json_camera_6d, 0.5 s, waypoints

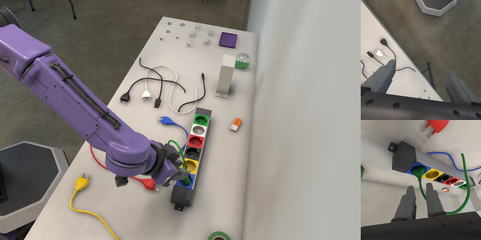R -1 127 697, 48 31 82, -52 -66 55, 23. L -326 -433 865, -6 67 74, -52 -65 55, 94. Camera 709, 6 -67 -74
{"right": {"position": [-0.001, 0.127, 0.697], "rotation": [-0.706, 0.690, 0.157, -0.518, -0.655, 0.550], "gripper": 0.023}, "left": {"position": [-0.326, -0.433, 0.865], "rotation": [-0.853, 0.346, -0.391, -0.518, -0.652, 0.553], "gripper": 0.094}}

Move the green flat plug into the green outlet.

{"right": {"position": [0.019, 0.141, 0.729], "rotation": [-0.706, 0.690, 0.161, -0.515, -0.655, 0.552], "gripper": 0.023}, "left": {"position": [-0.326, -0.433, 0.865], "rotation": [-0.853, 0.345, -0.392, -0.519, -0.652, 0.553], "gripper": 0.094}}
